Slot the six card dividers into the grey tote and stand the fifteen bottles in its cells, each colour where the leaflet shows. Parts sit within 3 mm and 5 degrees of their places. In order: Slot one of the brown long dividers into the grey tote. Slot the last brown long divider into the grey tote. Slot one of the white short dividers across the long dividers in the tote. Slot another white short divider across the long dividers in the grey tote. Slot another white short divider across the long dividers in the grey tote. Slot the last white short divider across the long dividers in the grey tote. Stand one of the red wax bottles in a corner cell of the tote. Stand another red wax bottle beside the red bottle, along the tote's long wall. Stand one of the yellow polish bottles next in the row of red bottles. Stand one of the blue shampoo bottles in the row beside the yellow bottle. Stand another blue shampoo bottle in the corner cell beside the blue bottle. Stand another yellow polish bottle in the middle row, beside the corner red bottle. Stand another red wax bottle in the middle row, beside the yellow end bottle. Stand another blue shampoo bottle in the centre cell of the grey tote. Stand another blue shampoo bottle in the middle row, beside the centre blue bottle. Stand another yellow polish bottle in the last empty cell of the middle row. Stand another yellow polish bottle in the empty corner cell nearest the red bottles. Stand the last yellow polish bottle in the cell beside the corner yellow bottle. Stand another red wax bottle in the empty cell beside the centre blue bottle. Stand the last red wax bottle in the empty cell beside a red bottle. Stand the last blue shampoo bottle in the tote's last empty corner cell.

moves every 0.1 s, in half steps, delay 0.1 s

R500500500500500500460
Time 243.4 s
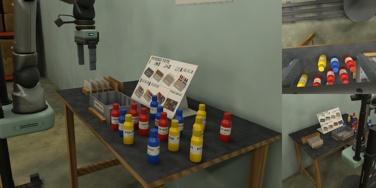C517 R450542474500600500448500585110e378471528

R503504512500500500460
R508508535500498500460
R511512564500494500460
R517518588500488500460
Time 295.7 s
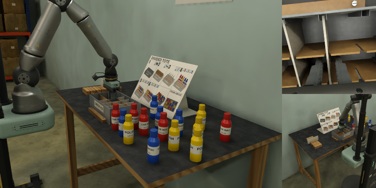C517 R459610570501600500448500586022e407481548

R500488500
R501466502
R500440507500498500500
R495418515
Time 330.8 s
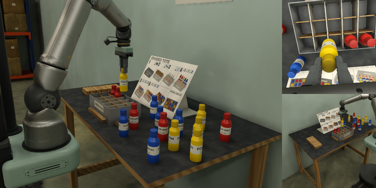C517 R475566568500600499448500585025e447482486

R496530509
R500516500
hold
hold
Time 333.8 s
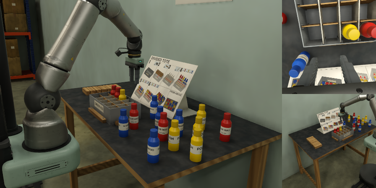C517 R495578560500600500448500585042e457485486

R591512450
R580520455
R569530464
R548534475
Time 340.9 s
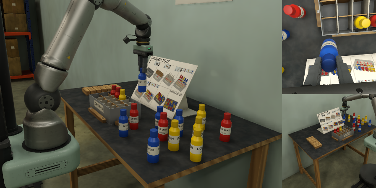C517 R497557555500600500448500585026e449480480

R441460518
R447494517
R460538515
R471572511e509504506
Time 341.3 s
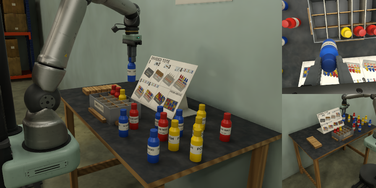C517 R484551559500600500448500585026e444478480

R483586506
R492580503
R496560500
R500538500
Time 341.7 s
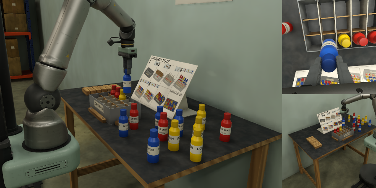C517 R481569561500600500448500585026e448480483

R502516499
hold
R499500498
hold
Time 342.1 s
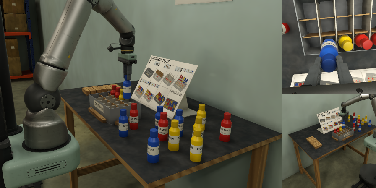C517 R481573561500600500448500585026e448481483

R500502500
R500520500
R500542500
R500564500
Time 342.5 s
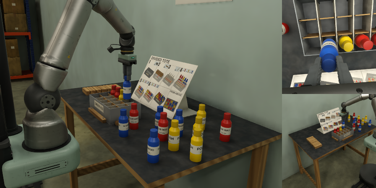C517 R481576561500600500448500585026e449482484

R500574500
R500568500
R500554500
R500534500
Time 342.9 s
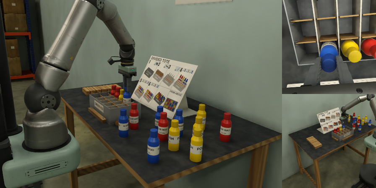C517 R481591561500600500447500585026e454485489

R500518500
hold
hold
R500500500500500500516
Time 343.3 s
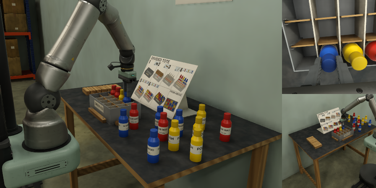C517 R481595561500600500448500585026e454486490

hold
hold
hold
R500496500
R501478497
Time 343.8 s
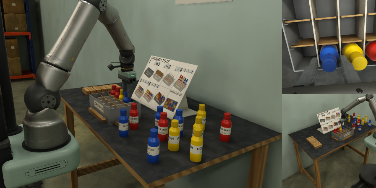C517 R481595561500600500448500585042e454486490

R500456493
R499440472
R500434451
R500444425
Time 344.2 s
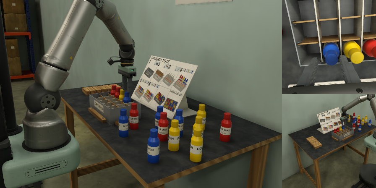C517 R481586558500600500448500585042e451482485

R500464406
R498480395
R499492392
R500502394
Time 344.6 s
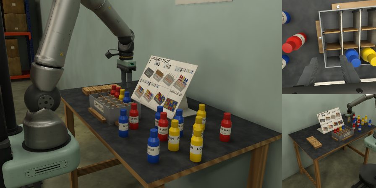C517 R481577538500600500448500585042e439474471

R500508394
R500512394
R499516397
R500524408
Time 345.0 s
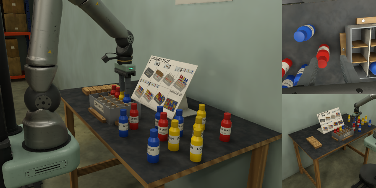C517 R481579514500600500448500585042e427471461

R501532426
R500534455
R500528481
R500516496
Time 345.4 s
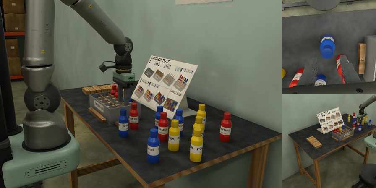C517 R481585498500600500448500585042e422470458

hold
hold
R501500502
R501502502
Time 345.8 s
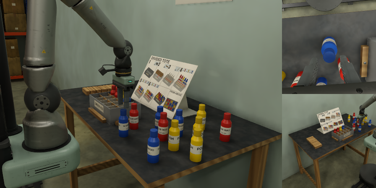C517 R481587497500600500448500585042e424470458

R501516502
R501530502
R501534502
R500532500
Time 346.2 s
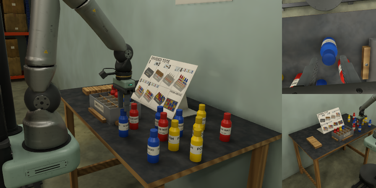C517 R481592498500600500448500585042e428471460

R500524500
R500512500
hold
hold
